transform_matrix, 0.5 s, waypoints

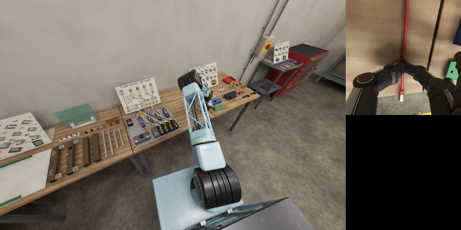R 755 -428 883, 5 -20 -98, 19 -96 20, 0, tips 0 -8 174, 30 103 173, 0 8 178, -30 97 175. Base. Head -17 49. Camera 15 180 1835, 63 -20 -75, -30 -96 0
matrix: 0.979 0.194 0.054 0.755 0.201 -0.959 -0.198 -0.428 0.013 0.204 -0.979 0.883; gripper: 0.000; thumb: 0.000 -0.008 0.174; index: 0.030 0.103 0.173; middle: 0.000 0.008 0.178; ring: -0.030 0.097 0.175
base: 0.000 0.000 0.000
head: -0.301 0.850

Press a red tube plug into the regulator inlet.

matrix: 0.980 0.196 0.046 0.694 0.201 -0.960 -0.194 -0.441 0.006 0.199 -0.980 0.880; thumb: 0.000 0.012 0.163; index: 0.030 0.095 0.176; middle: 0.000 -0.028 0.156; ring: -0.030 0.095 0.176
head: -0.298 0.850
